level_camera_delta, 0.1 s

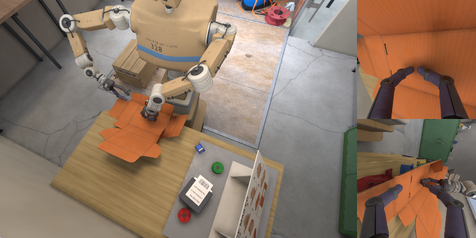R -361 906 607, 77 47 -42, 48 -87 -10, 58, tips 0 -39 147, 0 36 147. L -227 953 477, -35 93 13, 85 37 -37, 5, tips 0 9 144, 0 -13 146. Base. Camera 1833, -4 90 44, 100 4 0

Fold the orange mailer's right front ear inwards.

R524505527504501498512t500495500i500507500 L499506501500500500515t500516506i500500500 B500500500
